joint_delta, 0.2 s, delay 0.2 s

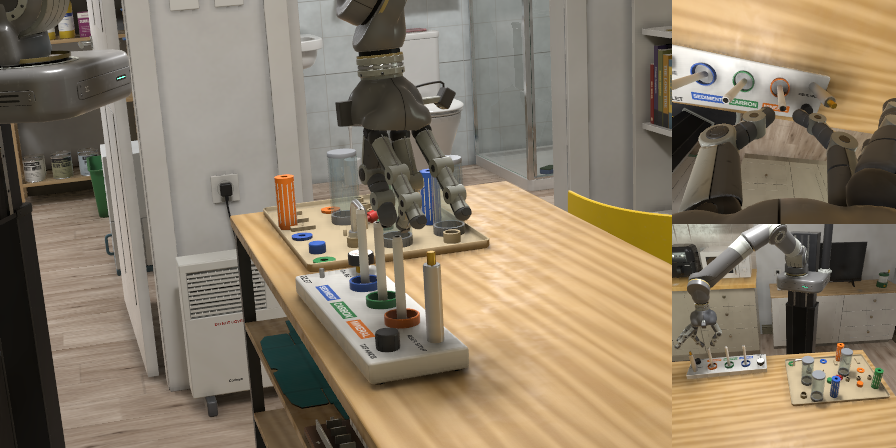R joints -5 59 -41 81 26 60 -9, 677 -238 182, 5 -6 -100, 60 -80 8, 23, tips 0 -24 176, 30 124 157, 0 22 178, -30 125 157. Torso joints 893. Base. Camera 951 -1618 534, -24 94 -25, 97 23 -7

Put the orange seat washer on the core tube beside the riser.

R498491496499488513500501t500500500i500500500m500500500r500500500 B500500500
